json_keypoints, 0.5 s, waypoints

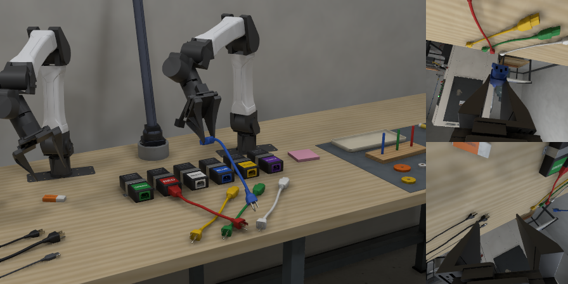R 332 -342 122, 47 36 -80, -18 93 32, 75. L 371 70 172, 77 13 -63, -16 99 2, 26. Camera 1884 -395 719, -90 28 -33, 31 95 -1
{"right": {"points": [275.1, -385.6, 218.4, 340.3, -386.1, 107.0, 323.0, -297.7, 137.0]}, "left": {"points": [279.3, 54.2, 247.5, 367.7, 92.9, 172.6, 374.9, 47.2, 171.7]}}

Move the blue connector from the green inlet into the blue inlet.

{"right": {"points": [275.2, -385.5, 218.4, 340.4, -386.1, 107.0, 323.1, -297.6, 137.0]}, "left": {"points": [278.4, 141.0, 220.1, 357.9, 174.0, 134.6, 364.3, 138.3, 134.4]}}
